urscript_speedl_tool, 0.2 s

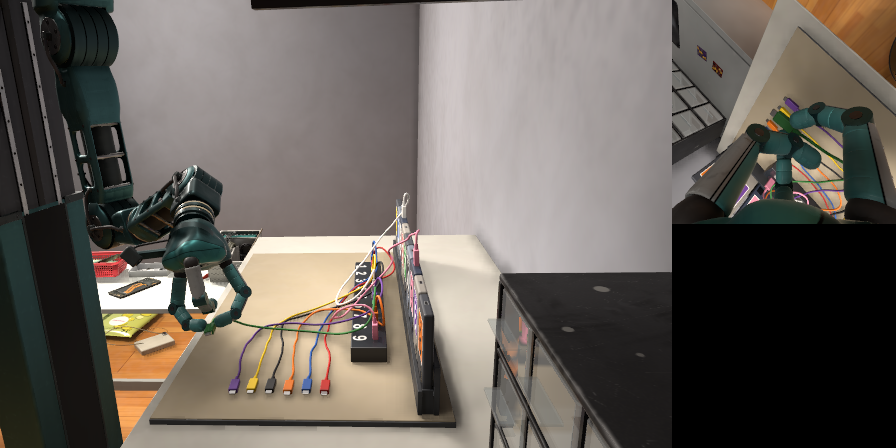R -188 341 669, 20 86 -46, 2 47 88, 24, tips 0 29 107, 14 8 136, -14 8 136. Base. Camera 436, -1 27 96, 100 3 0

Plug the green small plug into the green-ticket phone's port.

speedl(in_tool([-0.112, 0.001, -0.127, 0.12, -0.86, 0.47]), a=5)
rq_move(240)
set_thumb([0.000, 0.000, 0.000])
set_index([0.000, 0.000, 0.000])
set_middle([0.000, 0.000, 0.000])
set_base([0.000, 0.000, 0.00])
